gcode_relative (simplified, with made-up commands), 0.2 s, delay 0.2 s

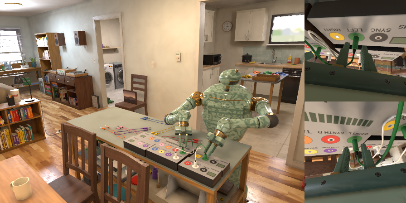R 671 -183 100, 66 20 -73, -26 97 2, 27. L 674 -24 84, 52 -36 -77, 58 82 1, 27. Base. Camera 1836 198 758, -85 -44 -28, -45 89 -3

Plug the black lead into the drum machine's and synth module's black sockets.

T1 G91 G1 X-21.4 Y-6.1 Z33.3
T2 G91 G1 X-18.5 Y13.0 Z33.4 A0.1 B0.3 C0.5 S26.7
